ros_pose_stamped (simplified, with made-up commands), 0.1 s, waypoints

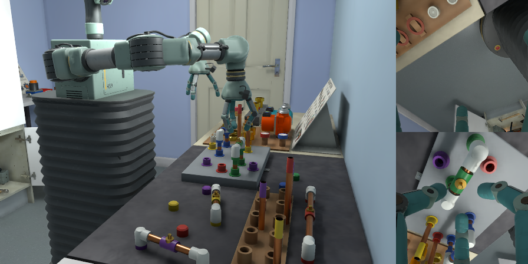R 599 -73 176, 5 1 -100, -100 -4 -5, 42, tips 0 -29 146, 25 15 147, -25 14 147. L 334 303 216, 0 0 -100, 0 -100 0, 142, tips 0 82 147, 71 -41 147, -71 -41 147. Base. Camera 857 -1140 441, -33 91 -25, 94 34 0
right_pose: {position: {x: 0.5993, y: -0.0729, z: 0.1758}, orientation: {x: -0.722, y: 0.692, z: -0.014, w: 0.023}}
right_gripper: {position: 0.0422}
right_thumb: {thumb_x: 0.0000, thumb_y: -0.0290, thumb_z: 0.1465}
right_index: {index_x: 0.0253, index_y: 0.0146, index_z: 0.1466}
right_middle: {middle_x: -0.0254, middle_y: 0.0143, middle_z: 0.1466}
left_pose: {position: {x: 0.3339, y: 0.3031, z: 0.2163}, orientation: {x: -1.000, y: 0.000, z: 0.001, w: 0.000}}
left_gripper: {position: 0.1421}
left_thumb: {thumb_x: 0.0000, thumb_y: 0.0820, thumb_z: 0.1466}
left_index: {index_x: 0.0711, index_y: -0.0410, index_z: 0.1465}
left_middle: {middle_x: -0.0711, middle_y: -0.0410, middle_z: 0.1465}
base: {forward: 0.0000, left: 0.0000, turn_left: 0.000}

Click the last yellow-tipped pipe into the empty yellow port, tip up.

right_pose: {position: {x: 0.5992, y: -0.0732, z: 0.1833}, orientation: {x: -0.722, y: 0.692, z: -0.014, w: 0.022}}
right_gripper: {position: 0.0420}
right_thumb: {thumb_x: 0.0000, thumb_y: -0.0292, thumb_z: 0.1465}
right_index: {index_x: 0.0255, index_y: 0.0151, index_z: 0.1465}
right_middle: {middle_x: -0.0253, middle_y: 0.0142, middle_z: 0.1467}
left_pose: {position: {x: 0.3342, y: 0.3033, z: 0.2161}, orientation: {x: -1.000, y: 0.000, z: 0.000, w: 0.001}}
base: {forward: 0.0000, left: -0.0003, turn_left: 0.000}
